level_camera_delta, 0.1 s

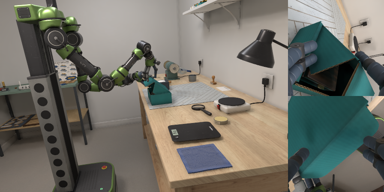R 24 276 1422, -7 100 7, -64 1 -77, 85, tips 0 -52 146, 12 50 147, -12 50 147. L 31 328 1553, 91 32 -27, 16 -86 -49, 59, tips 0 39 145, 12 -37 147, -12 -37 147. Base. Camera 1323, -3 28 96, 99 10 0

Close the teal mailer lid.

R491511519501501497501t500500500i500500500m500500500 L502496506500500500498t500498500i500500500m500501500 B500500500
